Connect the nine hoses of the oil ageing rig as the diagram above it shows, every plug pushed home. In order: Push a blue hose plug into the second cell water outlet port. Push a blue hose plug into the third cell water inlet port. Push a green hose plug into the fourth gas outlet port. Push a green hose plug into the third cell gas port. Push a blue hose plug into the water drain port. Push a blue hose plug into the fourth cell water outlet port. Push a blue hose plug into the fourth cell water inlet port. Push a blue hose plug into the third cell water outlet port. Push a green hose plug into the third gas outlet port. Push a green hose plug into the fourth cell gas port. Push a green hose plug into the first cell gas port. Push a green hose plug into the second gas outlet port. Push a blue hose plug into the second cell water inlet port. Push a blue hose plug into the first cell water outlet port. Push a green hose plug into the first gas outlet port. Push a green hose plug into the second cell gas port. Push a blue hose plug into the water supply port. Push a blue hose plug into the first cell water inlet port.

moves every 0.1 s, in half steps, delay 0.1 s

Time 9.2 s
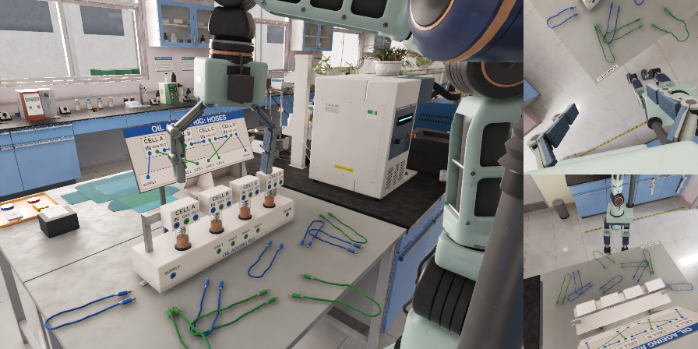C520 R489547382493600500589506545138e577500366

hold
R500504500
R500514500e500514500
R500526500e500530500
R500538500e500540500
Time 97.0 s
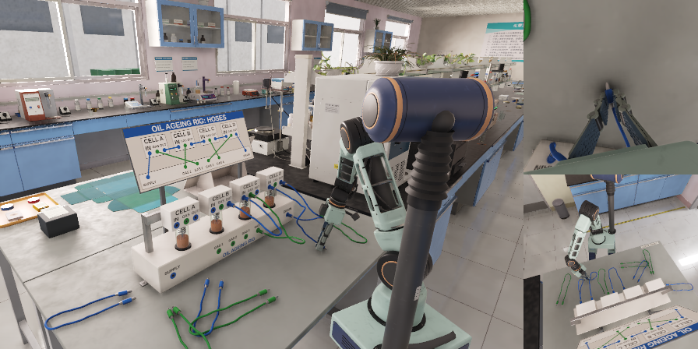C520 R563675536474597502492500400012e569549471

hold
hold
R503480499
R506462494500498500500
R510454478501490498500
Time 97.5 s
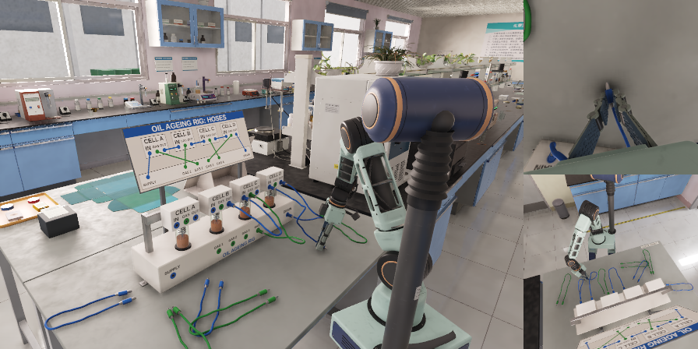C520 R563674536474597502492500400012e570548470

R512454460499480496500
R513446450499466491500
R511438451500452489500
R503432461501442485500
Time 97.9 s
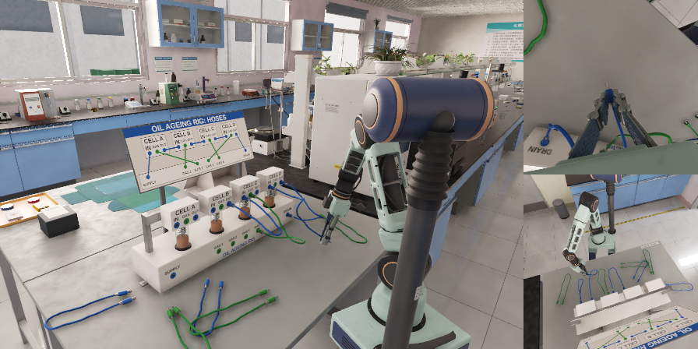C520 R566663529477597499507501400012e577542459

R494426475503436484500
R482424490505434485500
R475424504507434486500
R469428517508434488500
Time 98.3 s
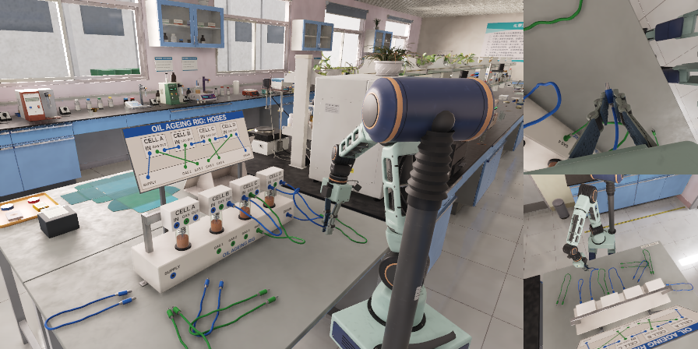C520 R565647523489599495551501414012e585539449

R462434525510434489500
R457440532512434491500
R451444536513434492500
R451452538515436495500
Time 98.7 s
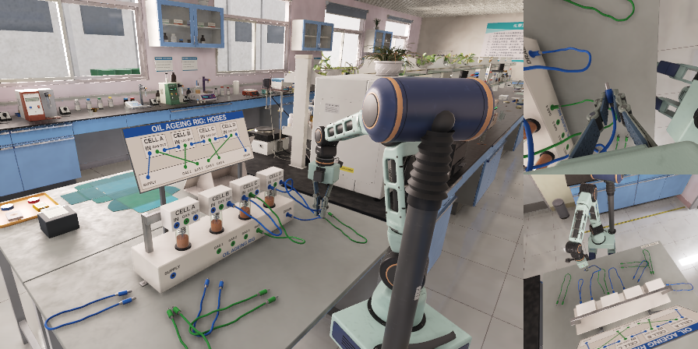C520 R557632528500600500586500449012e585539448

R448456541516434497500
R443462542515434499500
R438466544517434500500
R432474542516436502500
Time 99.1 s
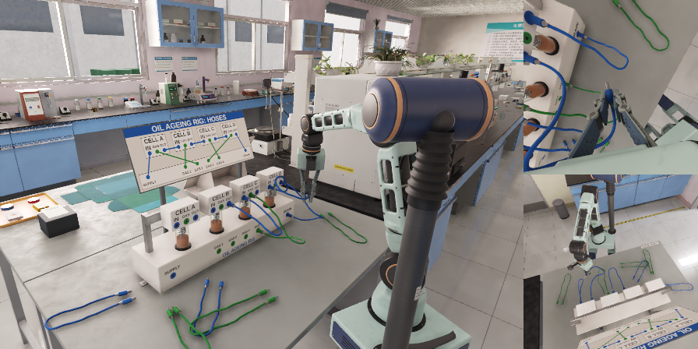C520 R545623537500599511600500496012e581539450

R430484537515436505500
R427496532514436507500
R426508525514436509500e481506510
R425522514512444508500
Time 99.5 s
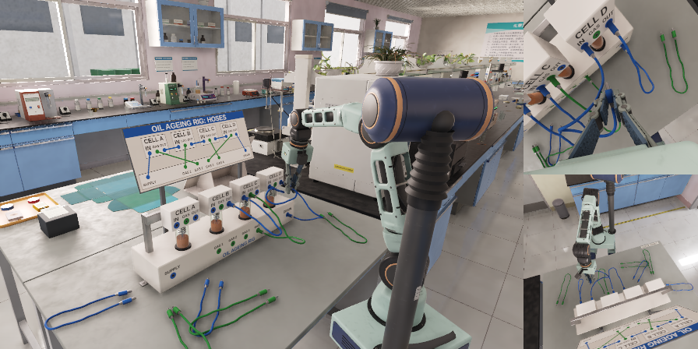C520 R530619545490597520590500544012e577541453

R428534505510454508500
R436538501506470506500
R449534501503486503500
R464522506501494503500
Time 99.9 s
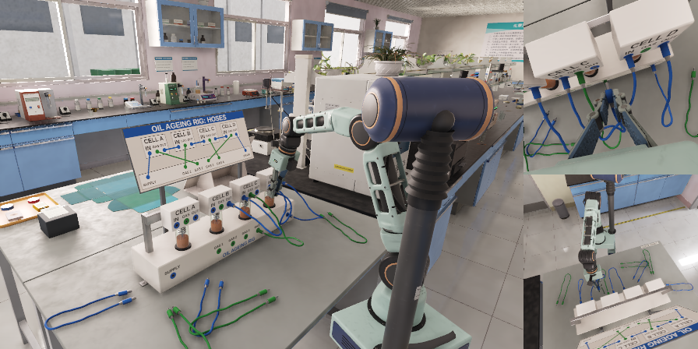C520 R515625547478595521570500572012e572543456

R475510510
hold
R497502503
R500500500
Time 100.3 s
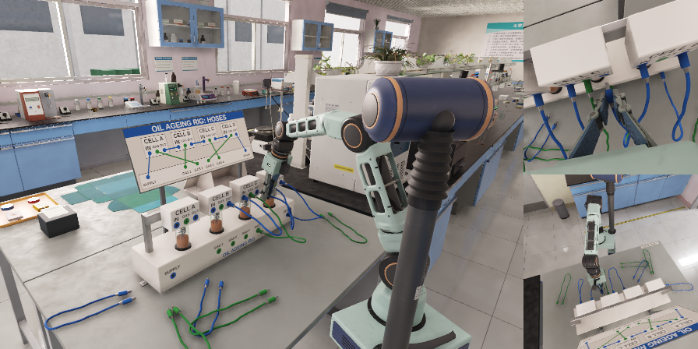C520 R509628548476595521567500574012e568545459

hold
hold
R495500502
R488502509502498501500
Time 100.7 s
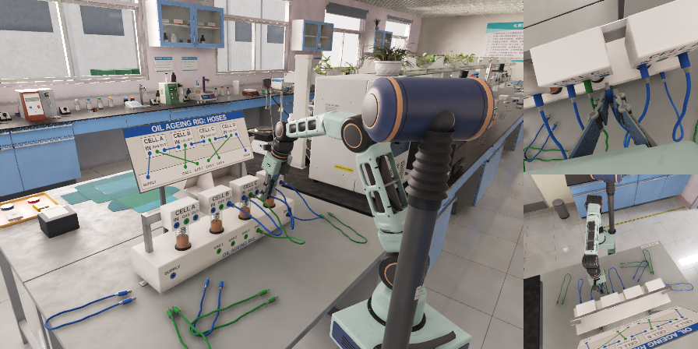C520 R509628548476595521568500574012e568545459

R487502512
R487502512
R485500514
R482500515502500501500
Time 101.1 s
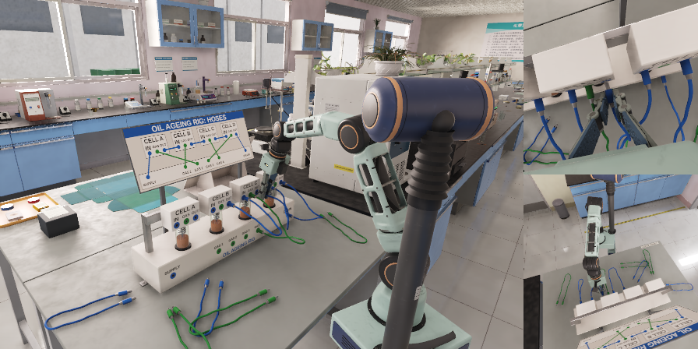C520 R506629551476595522567500574012e566546460

R478498520505500504500
R472498524506500506500
R471496524
R474496520
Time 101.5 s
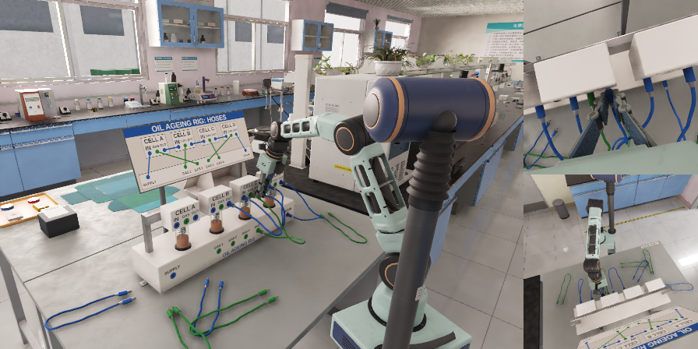C520 R504629553475594523567500574012e564548463

R473496522
R473496522506500506500
hold
R476496519
R488498509503500503500
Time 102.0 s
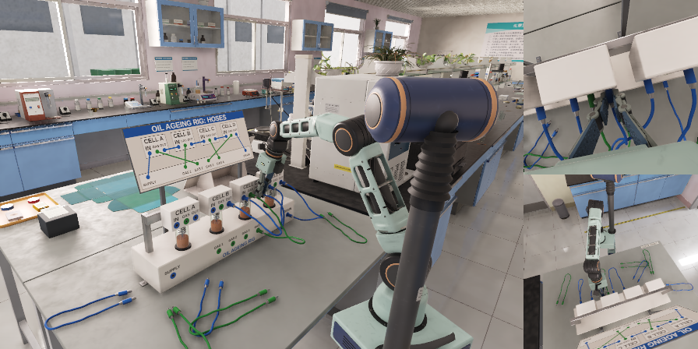C520 R503629553476594522567500574012e563548463

R503498497502500501500
R506498496
hold
hold
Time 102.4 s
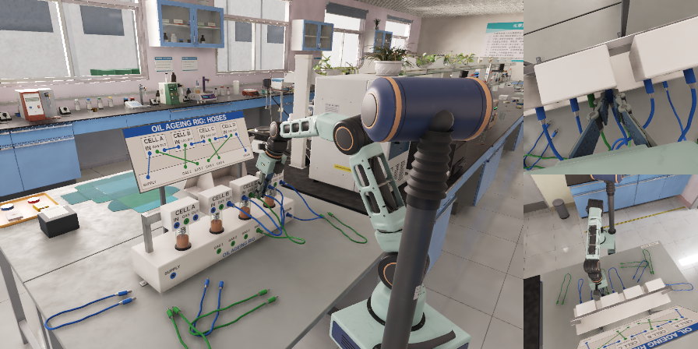C520 R504629553475594523567500574012e564547462

hold
R503498499500500500512
R500500500
hold
hold
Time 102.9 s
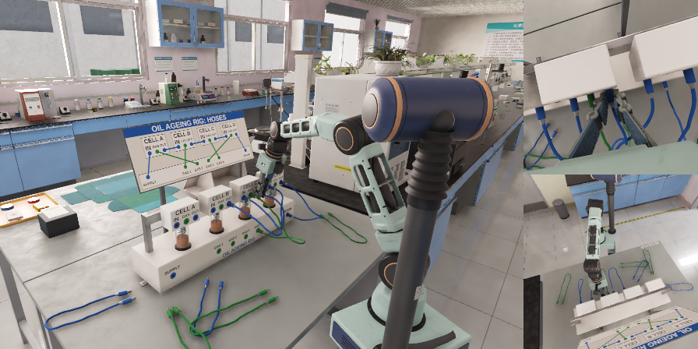C520 R504629553475594523567500574018e564547462

hold
R504478499
R510458501501500498500
R524444515503500499500
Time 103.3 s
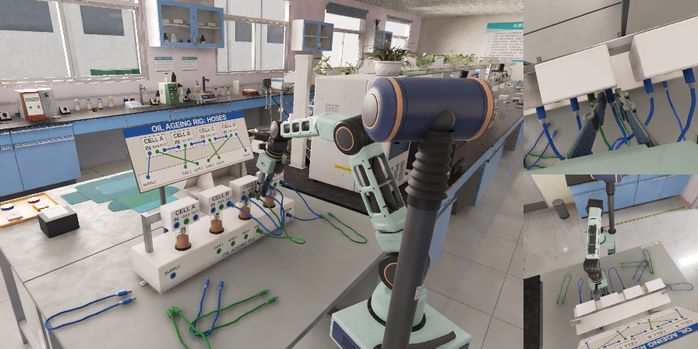C520 R504627553475594523567500574024e565547462

R540444531505502498500
R562450547507504498500
R576458556507506498506
R584476561509510499500
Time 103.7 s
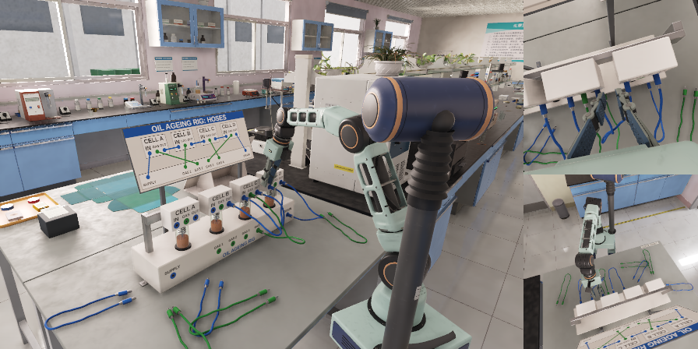C520 R512616559477594526568496573024e568546462

R587494560509512499500e512500508
R586516558509514499500
R586534556508514501500
R586548551506514502500
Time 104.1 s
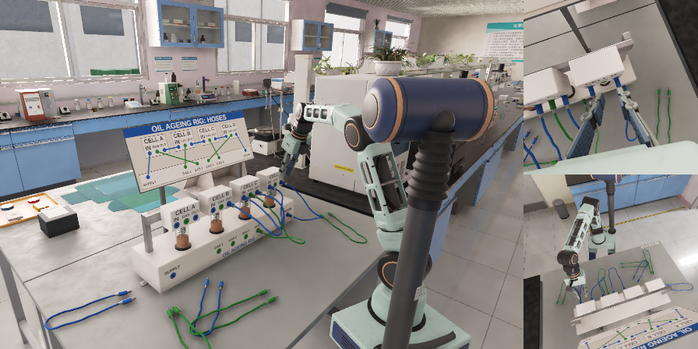C520 R531614572480592534574492567030e571546465

R581556547506514502500
R576568544504514501500
R575574539501516503500
R572578536501516504500
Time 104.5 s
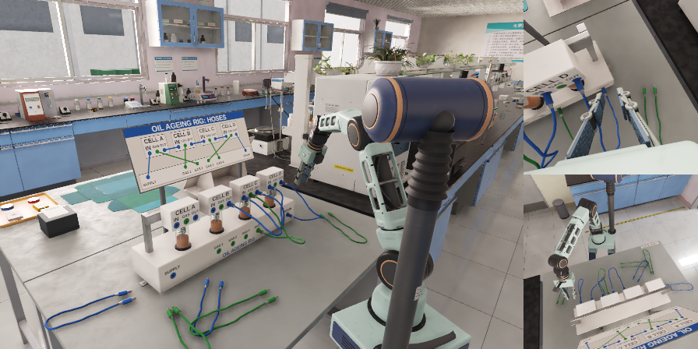C520 R549626583482590539581491559030e574547470

R568580535498514506500
R567584534496514505500
R567584534496514505500
R563578533496512505500
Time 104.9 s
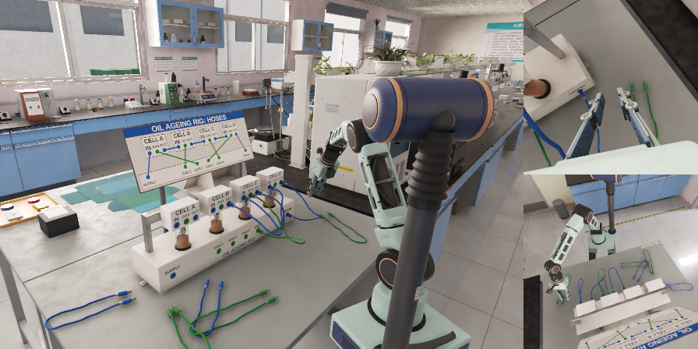C520 R564644590483591539587495549030e576552480

R556572532496510505500e509536554
R546560531497508503500e509536548
R538548526e512530538
R524534517
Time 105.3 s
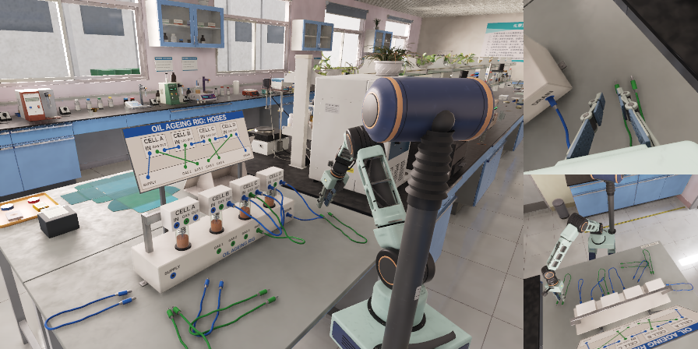C520 R577660598483591537591500542030e579561494

R507526509500500500500
R499514504
hold
hold
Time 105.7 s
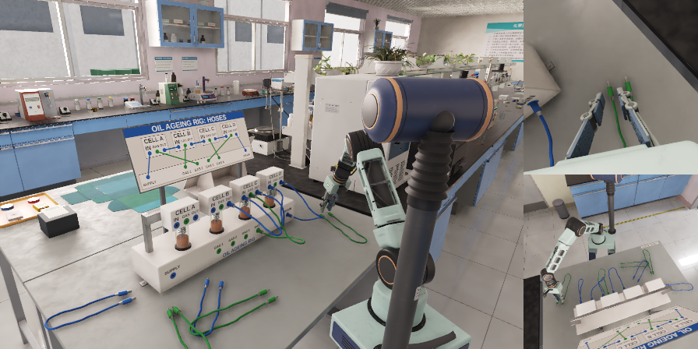C520 R579665600483591537591500542030e580563496

hold
R497518503
R494534506
R495542507
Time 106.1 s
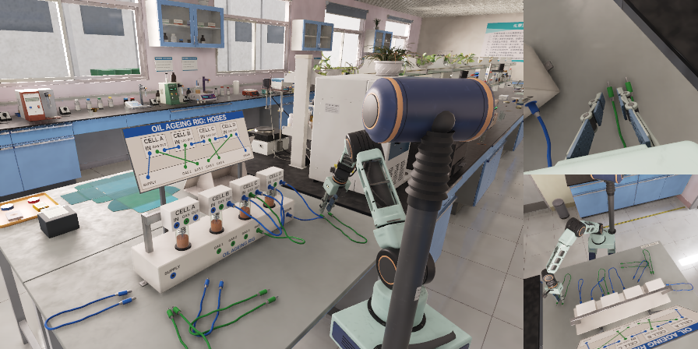C520 R579668600483591537591500542030e580564496

R496536505
R497528503
R499518502
R502508501
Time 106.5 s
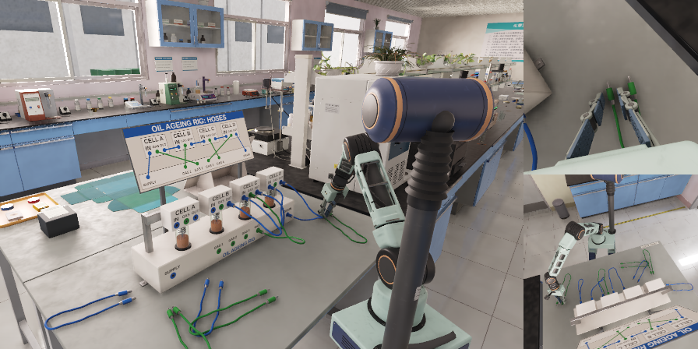C520 R578675602483591537591500542030e580567500

hold
hold
R502504501498500499490
R502504501498500499490
R500504500500500500490
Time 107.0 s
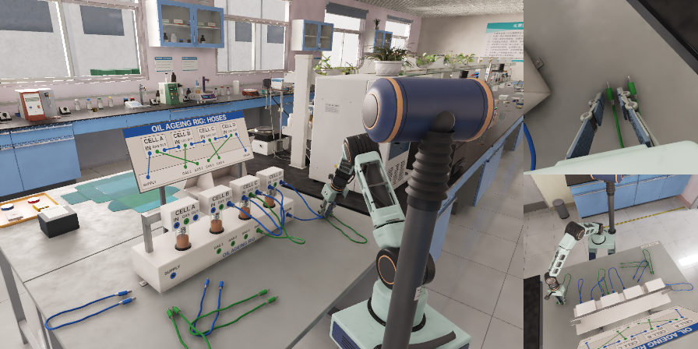C520 R578675602483591537591500542028e580568500

R498504499500500500475
hold
hold
hold
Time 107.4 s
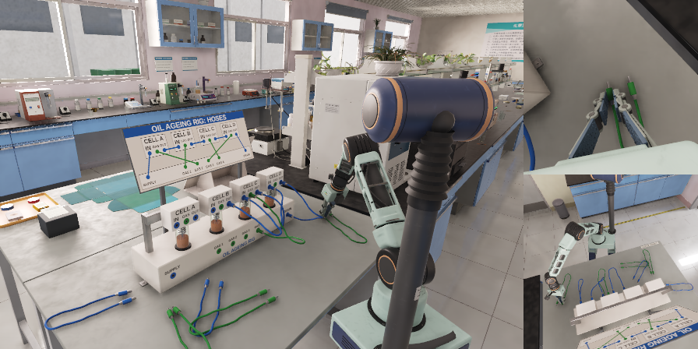C520 R578675602483591537591500542013e580568500

hold
hold
hold
R503480497498500499500
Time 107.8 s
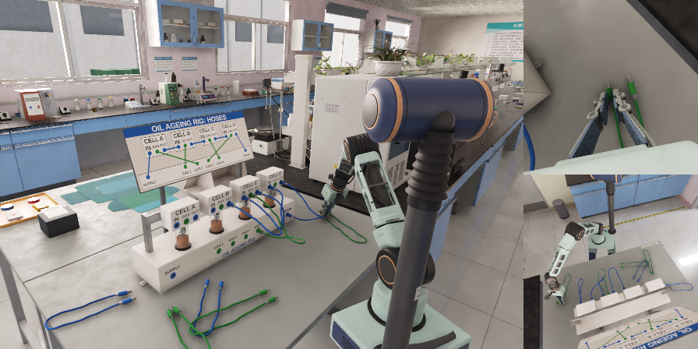C520 R578675602483591537591500542012e580568500

R508456488496500499500
R523436472496500494500
R534432452493500491500
R536432434489500488500
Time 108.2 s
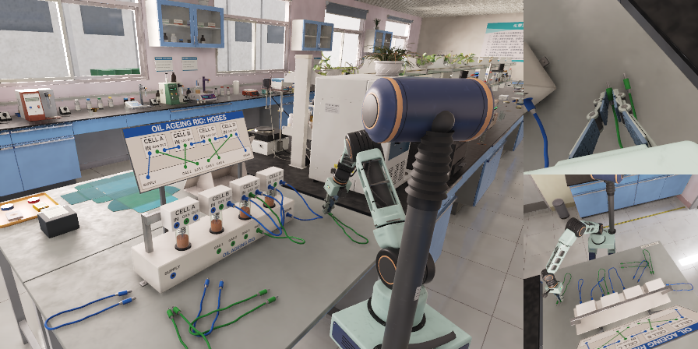C520 R582666597486593535591498542012e580564496

R535438419486500486500
R526448407484500484500
R519456398483500483500
R510464393483500483500e485462429
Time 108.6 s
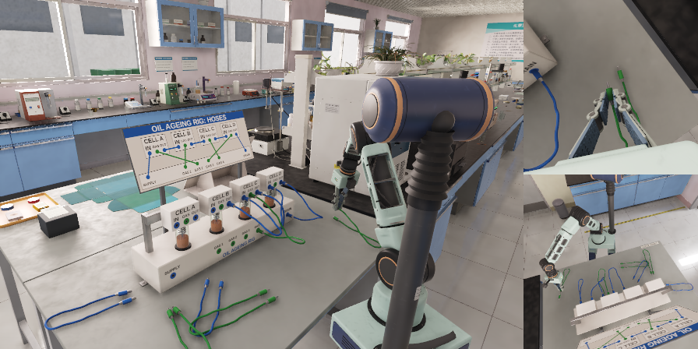C520 R588653579495596526590493543012e579553483

R502472392483500483500
R492480389483500483500
R488484390484500484500
R481492390486500485500
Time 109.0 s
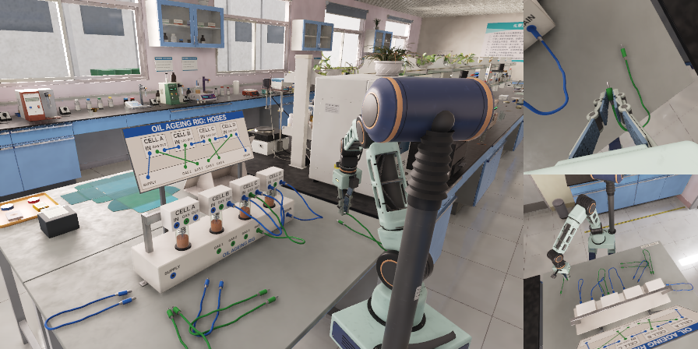C520 R588647555507599515589487544012e578545466

R473496391486498485500
R466500393489494483500
R460504395494490481500
R453510399500484477500
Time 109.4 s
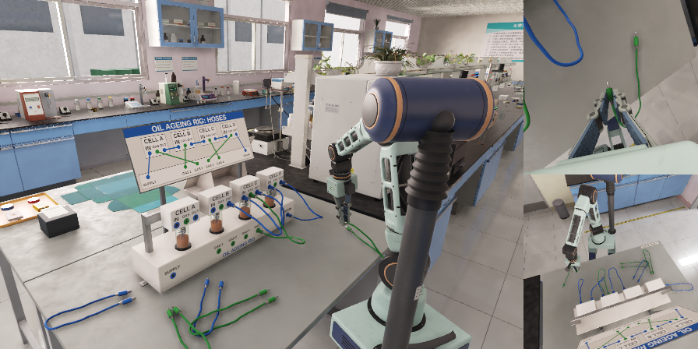C520 R582647532518598509586480548012e584539451

R449514404503478473500
R443516410507476475500
R435520414512474477500
R426524421515474480500
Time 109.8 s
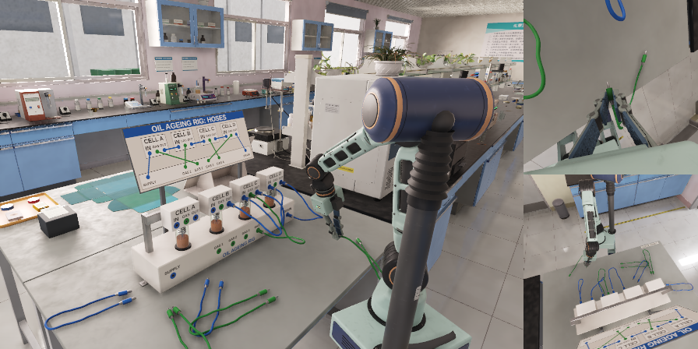C520 R568650509536591521569459560012e592537441

R420526432517474483500
R414530444518476485500
R407532457522476486500
R402534472525476488500
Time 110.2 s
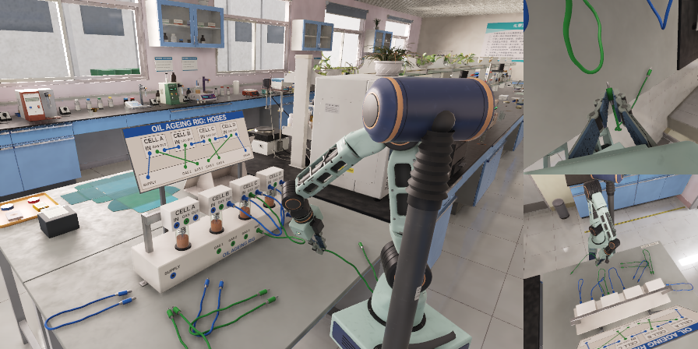C520 R552656498541582539552444564012e583538440

R400534490529478491500e389532478
R401530510530480493500e389542472
R405526524530480493500
R410524538532480494500
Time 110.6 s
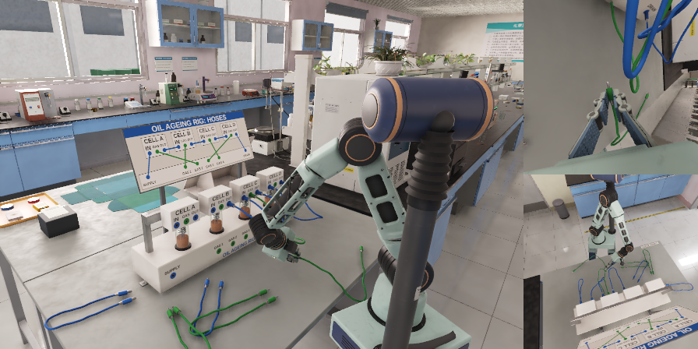C520 R531662497539568562537426557012e558545435

R416520551534482495500
R422516564534482493500
R426512572534484493500
R433508576529488495500
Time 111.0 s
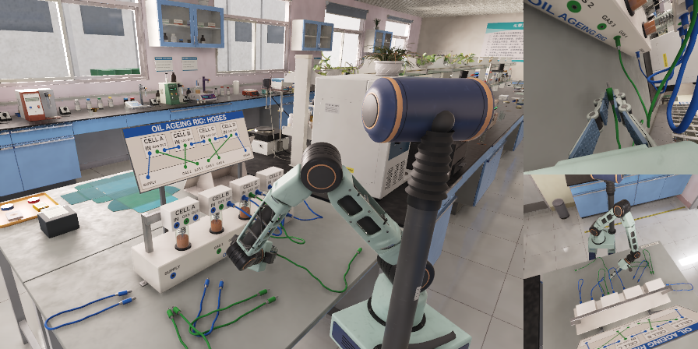C520 R512667508533548581526412541012e537559430

R441506579524490498500
R454504571517494500500
R462502559512496502500
R472500543
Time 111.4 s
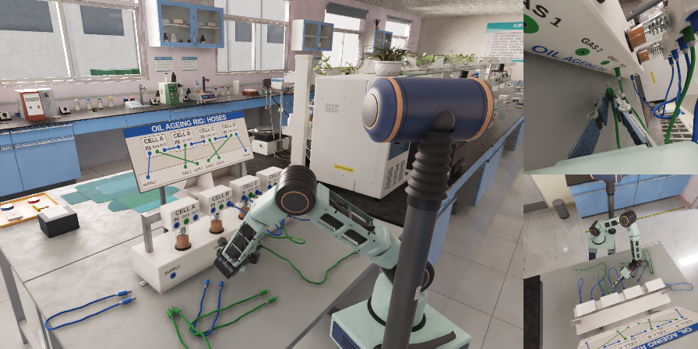C520 R500669523529533590523406527012e524574431

R481498529
hold
R499500504
hold
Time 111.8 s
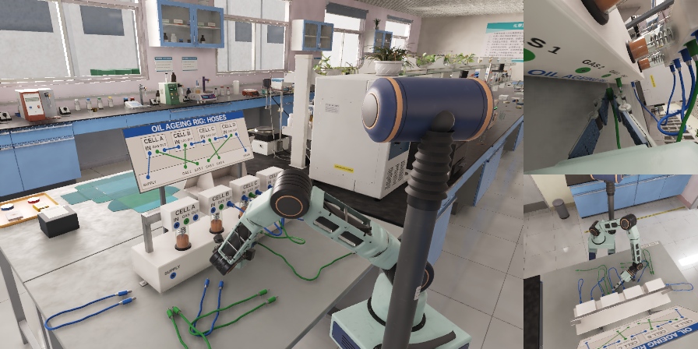C520 R496668528528532590523406526012e521577433

hold
R494498506502500501500
R487498512
R486498514
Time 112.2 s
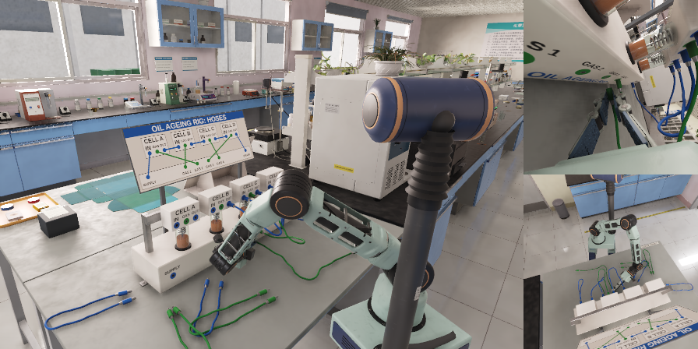C520 R496668529528531591523406525012e521578433

R486500514500498500500
R485500514
R481500517502496501500
R478498522502494501500
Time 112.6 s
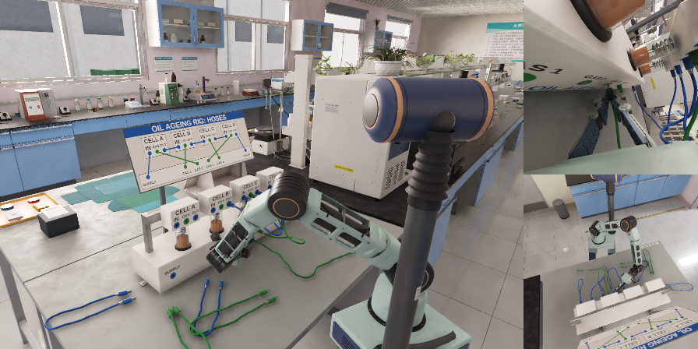C520 R492668532528531591523406525012e520580435

R474496527502492501500
R470494530501492503500
R473494529503492503500
R474494527
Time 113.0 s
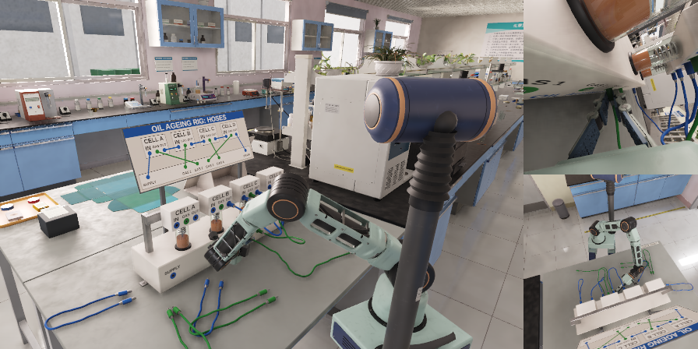C520 R491668533528532591523406526013e519581436

hold
hold
R479494522
R490496511502494501500
R503498499502498501500
